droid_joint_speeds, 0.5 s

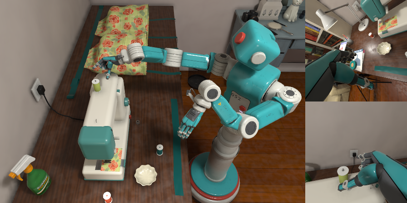R joints 101 53 -57 53 33 -65 90, 493 -430 369, 77 1 -64, 12 -98 14, 47, tips 10 -8 81, 10 69 82, 4 28 49, -7 26 43, -14 26 39. L joints 86 -11 -36 76 19 -116 43, 414 -40 303, 0 0 -100, -100 0 0, 63, tips 10 8 81, 14 -69 82, 3 -70 83, -8 -70 80, -19 -69 68. Torso joints 336. Camera 843 225 987, -47 -48 -74, -72 70 0

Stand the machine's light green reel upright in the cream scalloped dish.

[-0.07, -0.18, -0.01, -0.33, -0.06, 0.24, 0.01, 0.52, 0.000, 0.025, 0.002, 0.000, -0.025, 0.002, 0.000, 0.000, 0.000, 0.000, 0.000, 0.000, 0.000, 0.000, 0.000, 0.00, 0.00, 0.00, 0.00, 0.00, 0.00, 0.00, 0.00, 0.000, 0.000, 0.000, 0.000, 0.000, 0.000, 0.000, 0.000, 0.000, 0.000, 0.000, 0.000, 0.000, 0.000, 0.000, 0.000]
